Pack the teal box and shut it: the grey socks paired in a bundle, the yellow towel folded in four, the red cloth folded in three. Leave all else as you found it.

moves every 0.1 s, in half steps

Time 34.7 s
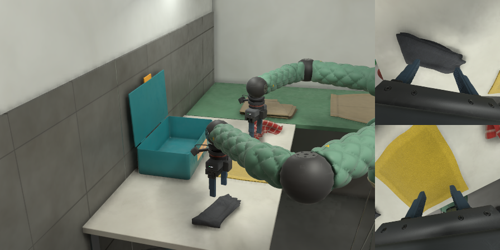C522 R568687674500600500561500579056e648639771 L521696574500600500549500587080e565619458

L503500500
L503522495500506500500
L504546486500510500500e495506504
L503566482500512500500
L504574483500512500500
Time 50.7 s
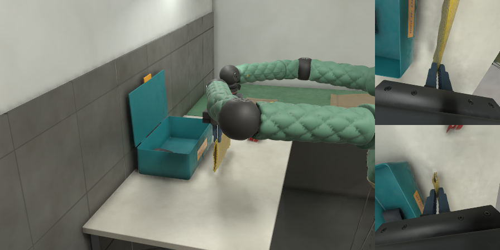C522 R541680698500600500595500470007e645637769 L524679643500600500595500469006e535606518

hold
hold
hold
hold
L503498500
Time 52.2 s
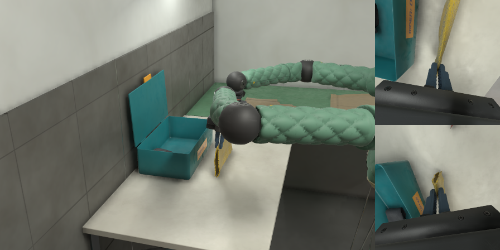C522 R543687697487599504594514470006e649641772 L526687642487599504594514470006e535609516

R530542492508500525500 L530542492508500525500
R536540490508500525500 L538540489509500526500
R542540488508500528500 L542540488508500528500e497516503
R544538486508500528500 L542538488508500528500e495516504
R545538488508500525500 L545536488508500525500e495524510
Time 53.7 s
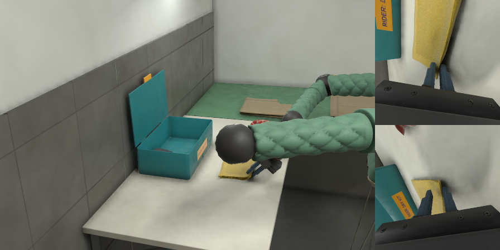C522 R573713688436574520571567478024e677663781 L556713633436574521571567477012e532627521

R506496498500500500512 L506496498499498498524
R506494498 L506494498
R509498498 L507496496500500500500
R506498498
L503498500
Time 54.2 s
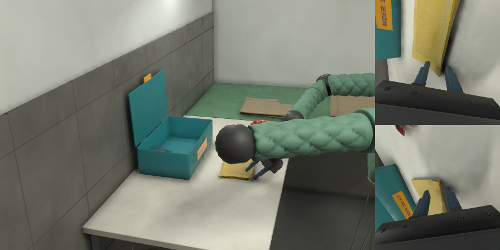C522 R574712688436574520571567478036e678663781 L557712633436574520571567478036e532627521

hold
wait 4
R500498497
hold
hold
hold
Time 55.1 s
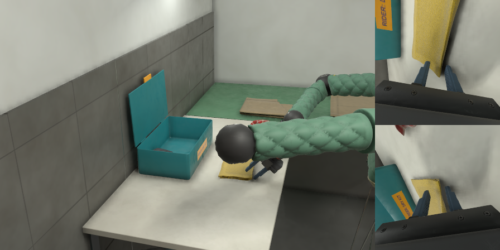C522 R574712687436574520571567478036e678663781 L557712633436574520571567478036e532627521

R503484497498500491500e488482502 L504486499498500494500
R509468495496500483500e483466504 L507472496495500485500
R513452497492500475500 L512458495492500478500
R516444497492496470500 L515452495491502474503
R511456507499486472500 L511458501488508476500
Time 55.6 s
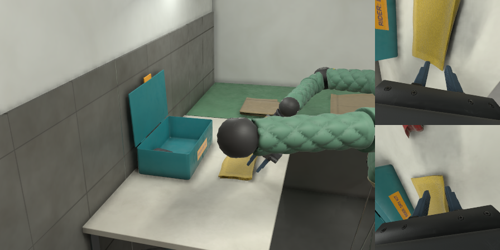C522 R577702687452587515584550477036e674654782 L560704632450585516581552473036e533620517

R504470517506476476500 L506466510486516480506
R498484525510472481500 L501480520484522487500e499466517
R496490529511470485500 L498492523484526493504
R496492529511466488500 L495494522485528495500
R496492527511466488500 L496496520485528495503
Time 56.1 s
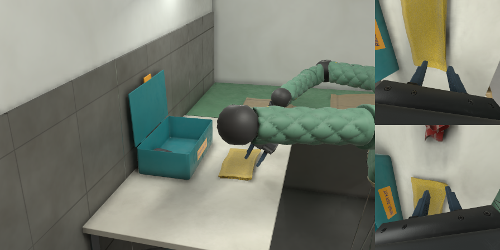C522 R576699694463592511593537507036e676645784 L559700637462592512576538448049e533612520

R496490527510466487500 L495494522485530495500
R496492527510468487500 L495494522486530493503
R496492527510466487500 L495496522488530495500
R498492525508466488500 L494496521488528495504
R496490527508466488500 L495496522489528493500e498488528
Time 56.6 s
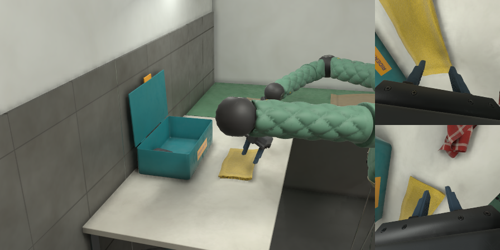C522 R574698702471595509589523540036e679639786 L557700644471595509560525424056e533608526

R496490527508466488500e503482503 L495494522489530493503
R495492525507466489500e501484502 L496494520489530493500
R494490526507466489500e497486500 L495496522489530493503
R496492527505466488500e497492500 L495496522491530492500
R496492527504466489500e496490498 L494494521491530492504
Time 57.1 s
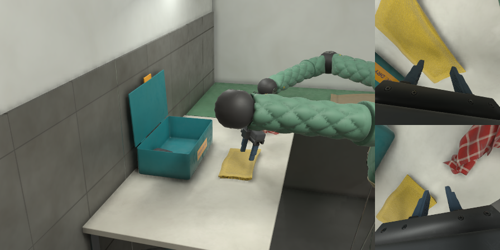C522 R573696710480598506573511568036e681634787 L555699650480598506536513408066e532604532

R495490525505466490500e497488500 L494492521492530494500
R496490527504464489500 L496496520492530494503
R495490525504464489500 L494494521494530492500
R495494525502466490500 L496498520494532492504
R495490525502466490500 L494496521494532492500
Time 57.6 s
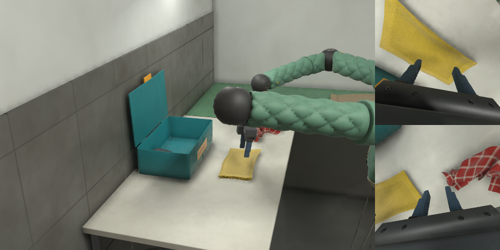C522 R571694718488599503547503588036e682631787 L554698657489599503508504400073e532604538

R496490527502464490500 L494496521495530491503
R495492525501464489500 L494496521495530491500e496508527
R495492525499464490500 L496496520495530491503
R497492524499466490500 L496494520496530493500
R497492524499468493500 L494494518496528493500
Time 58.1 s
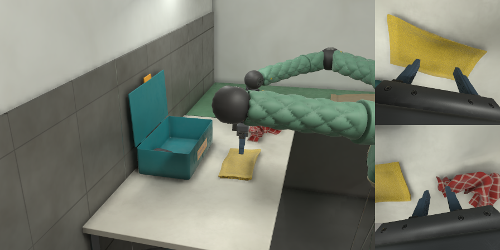C522 R570693725497600500514500599036e681630787 L552698663497600501479500402079e531605543

R496492517500474494500 L496496514498522494500
R499492511499482496500 L498496507499514496500
R500494506500490497500 L500496503500508497500
hold
R500496497500500500500
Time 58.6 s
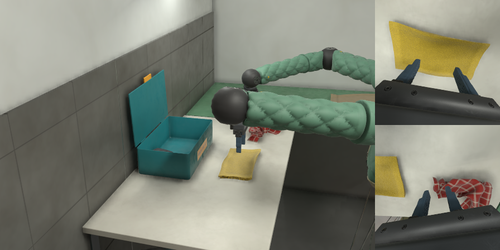C522 R569692728500600500503500600036e681629787 L551698665501600500469500405079e531606545

hold
hold
hold
R502496496 L500498494
R500496494
hold
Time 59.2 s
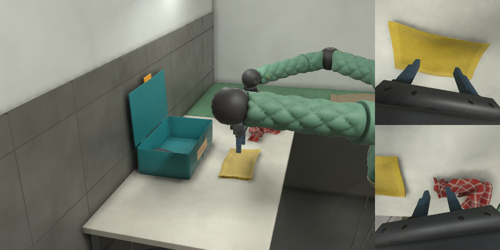C522 R569692728500600500503500600036e681629787 L551698665500600500470500405079e531606545

hold
hold
L500522497500498500500e496518511
L499548498500496500500e494530518
L499564498500496500500e494536521
L499566498501496502500
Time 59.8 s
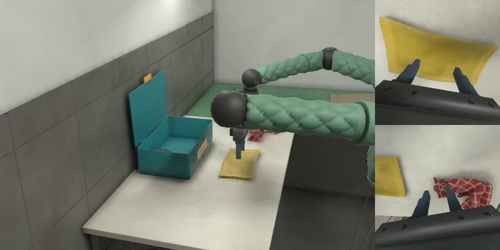C522 R569692728500600500503500600036e681629787 L551707665501600500472500404079e530610547

L500552497
L502534496500498500488
L500516494
L500504494500500500490
L499504493500500500490
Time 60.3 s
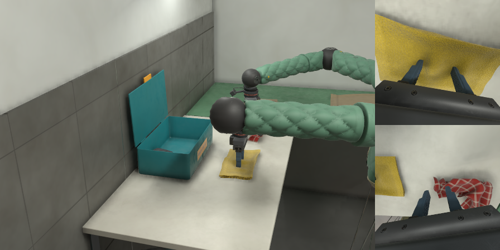C522 R569692728500600500503500600036e681629787 L551715665500600500473500404066e530615548

L499504493500500500490
L499504493500500500490
L499502493500500500490
L499502493500500500490
L499504493500500500490
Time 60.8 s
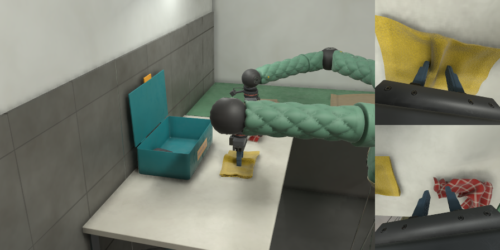C522 R569692728500600500503500600036e681629787 L550715664500600500473500404038e530615547

L502504493500500500490
L502502493500500500490
L499502493500500500490
L499504493500500500490
L502504493500500500490
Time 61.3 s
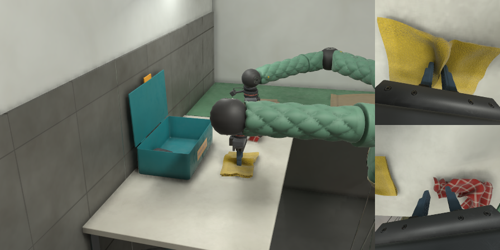C522 R569692728500600500503500600036e681629787 L550715663500600500473500404019e530615546

L502502493498500501491
L500504494498500501494
L500504494499500498494
L500502494499502498495
L502504496500502500495
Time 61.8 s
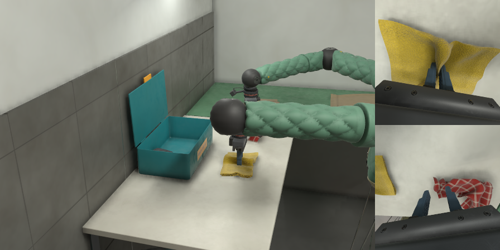C522 R569692728500600500503501600036e681629787 L550715662500600500473500404009e530615546

hold
L502498496
L502478496
L502452496e503480503
L500422500e504464499
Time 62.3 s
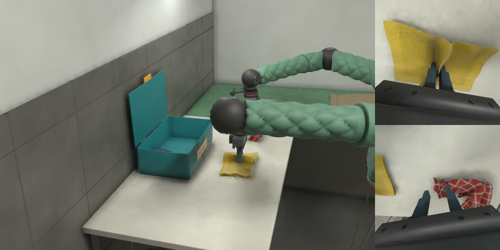C522 R569692728500600499503501600036e681629787 L550711662500600500473500404008e530613545

L495400504e506458495
L489398515e507460505
L478400527e506464516
L470406539e505470530
L464410547500502500500e505472540
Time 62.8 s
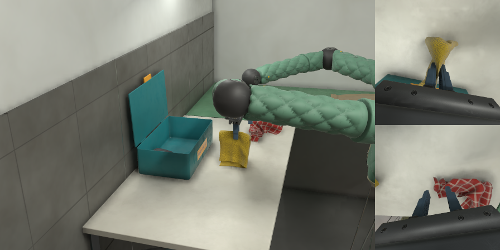C522 R569692728500600500503500600036e681629787 L545684668500600500473500404008e532600546

L462412548e506474544
L464414547e506476544
L464410547501502502500e508476549
L461414547e507480552
L455418552500502500500e508484559
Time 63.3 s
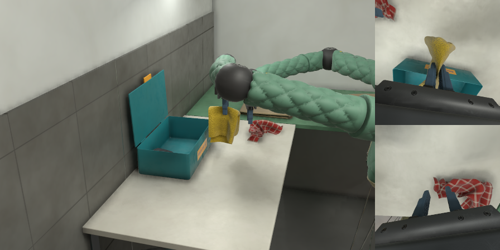C522 R569692728500600500503500600036e681629787 L534661682500600500471500404008e535591556

L446426554500502500500e509488566
L440444556e509500572
L430456560e509508582
L422474559e509518584
L415488557e510526592
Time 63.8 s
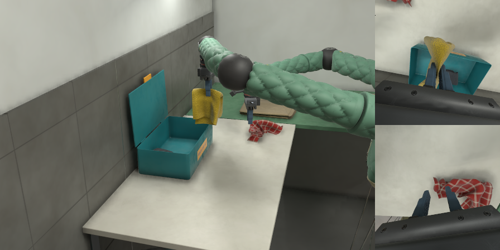C522 R569692728500600500503500600036e681629787 L516647699501600499471500404008e538588574

L415498554e512534595
L415502557e517540604
L423514555504500502500e518546601
L438532550506500500500e518554592
L464554538510502499500e508562564
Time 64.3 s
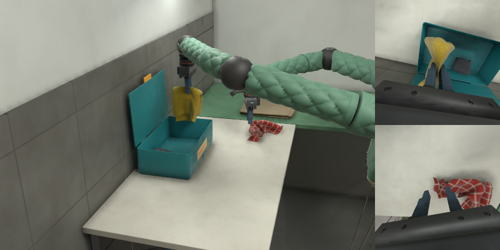C522 R569692728500600499503501600036e681629787 L494650715502600501471502404008e541596595

L489570528513502500500e499564535
L504576520514500498500e493568522
L508574519515500495500e494568518
L510572521516500494500e496564517
L510564521517500496500
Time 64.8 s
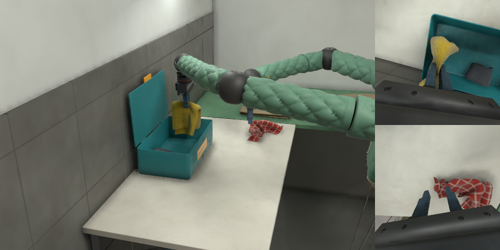C522 R569692728500600500503500600036e681629787 L494671723505599513471514406008e539609596

L510562521517500496500
L507556515519500494500
L499554493522500495500
L492548470523500493500e481562459
L488548455525500492500e481562440
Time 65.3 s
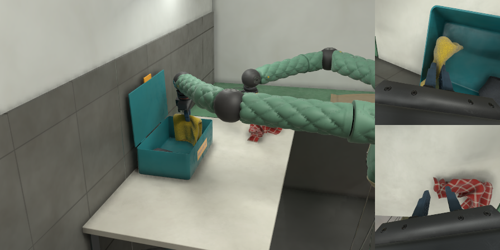C522 R569692728500600499503501600036e681629787 L494687723510595531472532410008e534622587

L487544448525500492500e481564437
Re489500496 L486542446523500493500
L486544444522500492500
L484538445520500493500
L483538441519500494500
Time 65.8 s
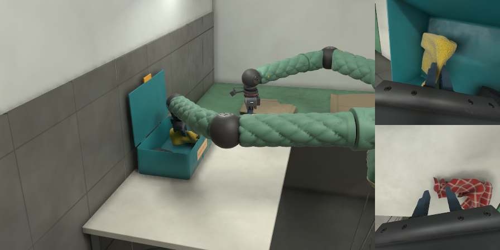C522 R569692728500600500503500600036e681628787 L490700709515586549474552418008e530636565

L484536438519500494500e500564442
L484536438519500494500e503558445
L482536439519500494500e505560451
L487530454516500494500
L499520493510500497500
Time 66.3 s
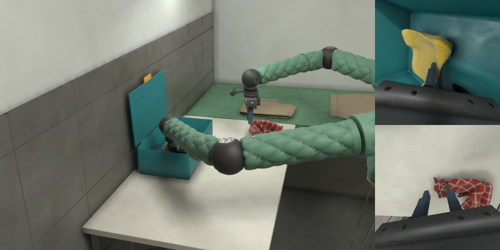C522 R569692728500600500503500600036e681628787 L485711694520575563478566428008e530650546

L513506534
L520502554
L520504557e503512571
L517500551e503506566
L516500544500500500510
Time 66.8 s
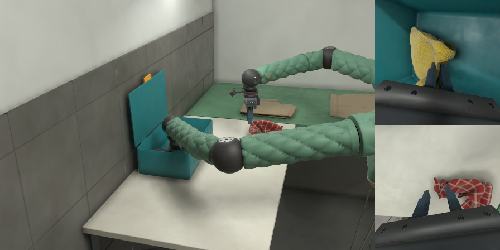C522 R569692728500600500503501600036e681628787 L488712705520575564478567429008e531651556

L512498526500500500503
L506496508502500499515
L503500497
L503494497500500500522
L502494496
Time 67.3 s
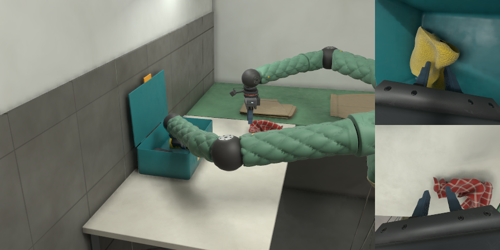C522 R569692728500600500503500600036e681628787 L490711709520574564478567429033e531651559

L502494496
hold
hold
hold
hold
L499478483496500501500
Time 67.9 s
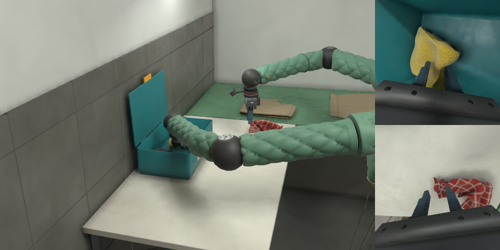C522 R569692728500600500503501600036e681628787 L490711708520575563478566428034e531651558

L496456467490500503500
L495432454484496503500e494444490
L497420447479492503500e492426494
L500416450473488499500e495424504
R502500499 L502422456471482496500
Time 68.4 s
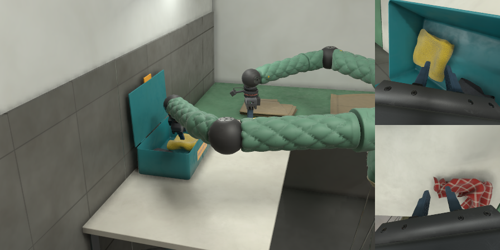C522 R569692728500600500503500600036e681628787 L489692696515586549483551416034e529633552

R502518496 L503424463471478496500
R502542493 L506430464471478496500e504434520
R503564492 L506430461472476498500e506432519
R507572489 L509438458475474498500e506444513
R505566490 L515448453478472495500
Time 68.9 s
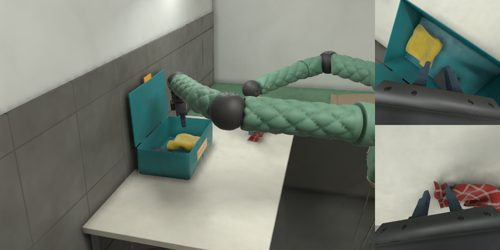C522 R570707726500600499503501600036e680634786 L490674686508595529506528404034e530612551

R502552493 L520460449484468493500
R500538494 L525476447489466493500
R502528496500500500490 L527486445492466494500e504484471
R502514496 L530490446494466492500e504486471
R500502497501500502480 L530490446494466492500e504490468
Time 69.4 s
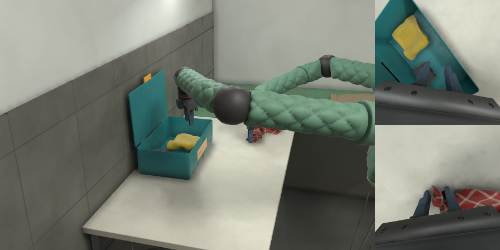C522 R570716726500600500503500600022e680639786 L498669672506597522539518410034e532604540

R500498494 L531492444494466492500e504492468
R500498494500500500492 L531492444494464492500
R500498494 L530492446495464494500
L530492448495466494500
R502498496 L530492448495466494500e508490469
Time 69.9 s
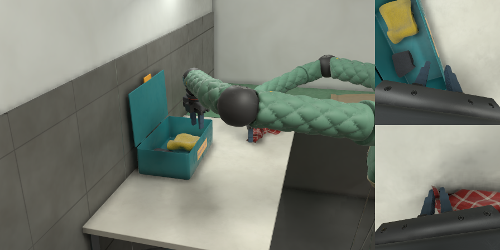C522 R570716725500600500503500600013e679639786 L506668657505598519568510427034e534600526

R503498495500500500494 L528492450495468494500
R503498495 L524494461496476495500
R502498496 L516494473497482497500
L510496487497490497500
hold
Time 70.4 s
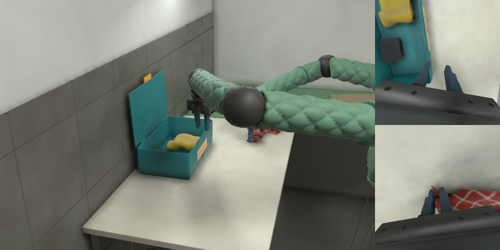C522 R570716724500600500503500600012e679639786 L510667649505598517580506441034e537597517

L502498499
L502496499
hold
hold
hold
L503496500
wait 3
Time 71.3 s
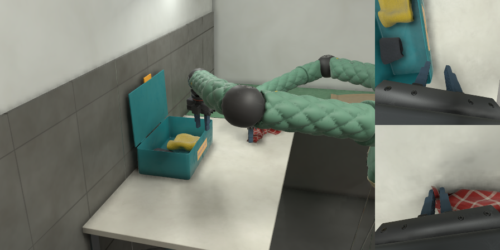C522 R570716724500600500503500600012e679639786 L510667649506598517580506440034e537597517

R497472497500504500500 L512498495498496501500
R495444494500508500500 L523500493497490500500
R490416488500510500500 L535502491497486500500
R487402482500512500500 L542506488496482498500e500496506
R482396476500514500500 L548508485496480498500e501492504
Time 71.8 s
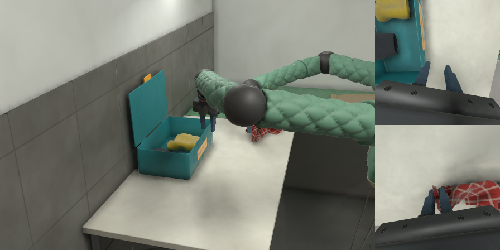C522 R568700722500600500510500599012e677633785 L517668648504599515586504449034e538595516

R479396473500514500500 L551508486496478498500e501492504
R476396465500512500500 L553508489495476497500
R473398460500512500500e451456479 L553508489495476497500
R473402460500512500500e447452475 L552508487496476498500
R472400458500512500500 L555508484494476500500
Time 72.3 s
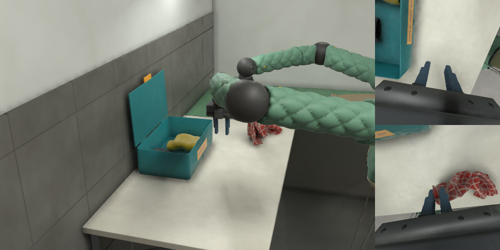C522 R561673713500600500522500597012e667620781 L530671645503599511595500469034e539592514

R468414451500514500500 L556508486494478500500
R465442446500516500500 L555508487496478498500e499494511
R460500447500514500500 L555508487496476498500e499492511
R463558450500510500500 L553508489494476500500e497494515
R467584455500510500500 L553508489494476500500e497494515
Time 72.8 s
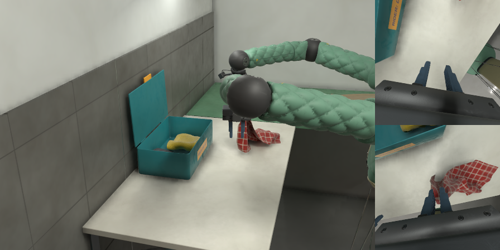C522 R550666699500600500535500594012e652616773 L545674641502600507600499491034e540589514

R471588457500508500500 L555508487494476500500e498494513
R475586458500508503500 L555508487496476498500e499494517
R478582461500508503500 L555506487496478498500
R480580464500506500500 L555506487496478501500
R483578467500506500500 L553508489496476501500
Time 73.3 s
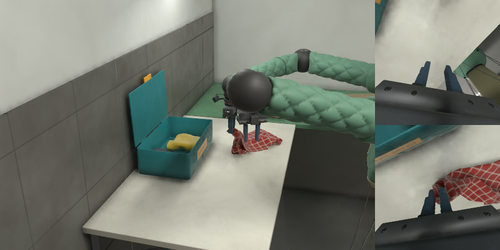C522 R543691687501600500542500591012e641627767 L559677637501600503599499514034e541585516

R483578467500506503500 L549508490496478501500
R484576469500506503500 L543506492496482501500
R488562471500504500500 L533502496497488500500e497496518
R490546479500504500508 L523500496499492498500e497498515
R495520488 L513498497
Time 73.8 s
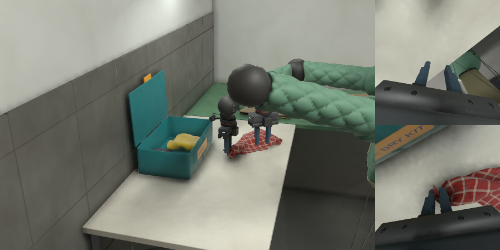C522 R538710679500600500546500589012e633637761 L569679635500600500596500529034e541583519

R500502494498500501510 L507498499500498500500
R502494496 L504498502
R502494496500500500510
R500494497
R500494497
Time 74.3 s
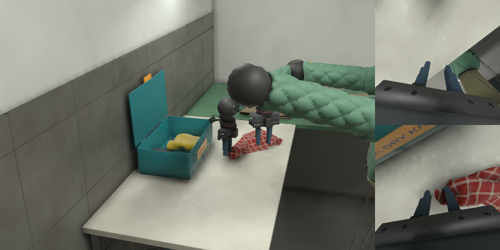C522 R537710678500600500546500589032e632638760 L570680635500600500595500530034e541583519

hold
hold
hold
hold
hold
R504496502 L503498503
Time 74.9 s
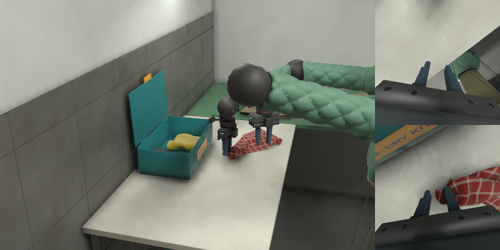C522 R537710678500600500546500589032e632638760 L570680635500600500595500530034e541583519

hold
hold
hold
R504476505 L513496518500498500500
R506452510 L525496539500494500500
R511428522 L535498560498492501500
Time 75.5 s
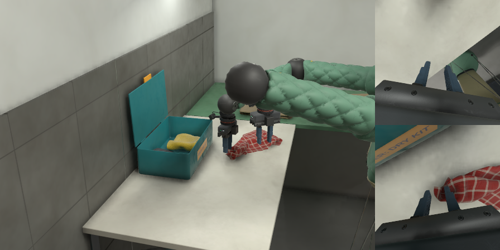C522 R538705679500600500546500589032e634635761 L572679639500600501595500532034e540582525

R516418534e519460516 L543498571498490501500e490488596
R527436556500502500500 L548498580500488500500e493488606
R538468575500504500503 L546498579500488500500e495496602
R544488586500506500500 L546502582500490500500e497502605
R545500590500506500504 L542504583500490500500e502506604
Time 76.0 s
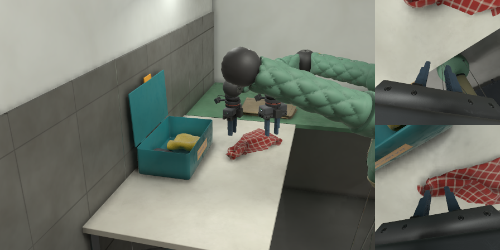C522 R545692695500600500549500587035e647628771 L583680661500600499591500541034e539578553

R547506592500504500500 L539510583503492500500e505514604
R547506589500504500500 L535514584503494500500e505520601
R546504584502506499500 L529520580e505524595
R544504586502506499503 L526526580500500500504e508530596
R543504587 L524528580e510536594
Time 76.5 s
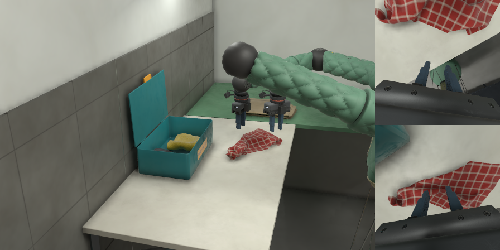C522 R558695721500600500553500585039e668629782 L592685684500600499589500545036e542580580

R544504586500504500500 L522528581503500500503e513540592
R546504587500506500500 L522528581e516540589
R544504586500506500500 L522528578e517542585
R542504583 L522526576e520542582
R539504577503504500503 L520524570500500500503e520538572
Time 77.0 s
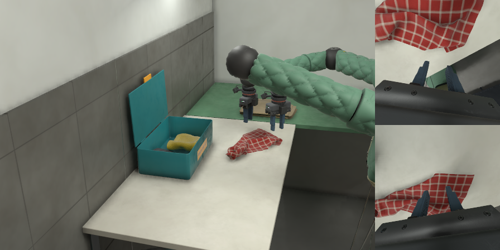C522 R570697745500600499556501583039e688629789 L598694707500600500589500546039e547588603

R532502562 L516520555
R524500543500502500500 L510512536
R511498519 L506504516
hold
R500496494
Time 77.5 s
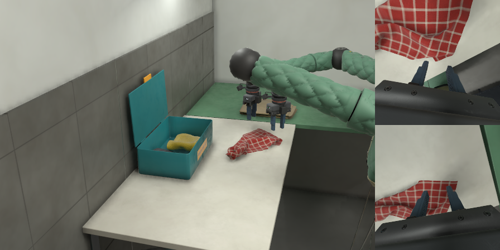C522 R575698756500600499558501582042e696630790 L601698717500600500589500546042e550592612

hold
hold
R502498499 L502498499
hold
hold
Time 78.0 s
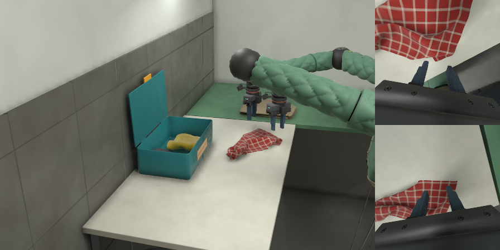C522 R575698756500600500558501582042e697630791 L601698717500600500589500545042e550592612

hold
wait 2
R499496496 L498496494
R498496494
hold
L502498496
